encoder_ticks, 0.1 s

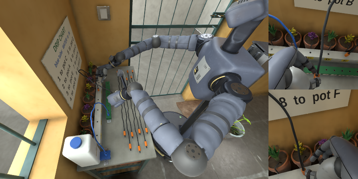R joints 77 19 -88 63 57 -33 84, 743 2 130, 13 65 -75, 98 -21 -1, 9, tips 15 30 125, 16 64 125, 6 44 74, -10 40 66, -21 39 60. L joints 89 54 -95 110 59 -57 120, 591 158 178, 16 -64 -75, -78 -55 30, 1, tips 16 -35 124, 16 -58 126, 7 -45 62, -10 -43 56, -22 -42 51. Torso joints 661. Base. Camera 445 585 751, 5 -66 -75, -99 -14 6
2923,2267,1052,2769,2701,1674,3005,9,15,30,125,16,64,125,6,44,74,-10,40,66,-21,39,60,3064,2659,963,3301,2715,1404,3415,1,16,-35,124,16,-58,126,7,-45,62,-10,-43,56,-22,-42,51,661,0,0,2048

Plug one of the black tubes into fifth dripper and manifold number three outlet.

2936,2327,1061,2809,2866,1699,2831,9,15,30,124,16,64,125,6,44,74,-10,40,66,-21,39,60,3063,2532,950,3245,2647,1300,3554,0,18,-51,119,19,-42,120,7,-45,63,-10,-43,56,-21,-41,51,662,0,0,2048
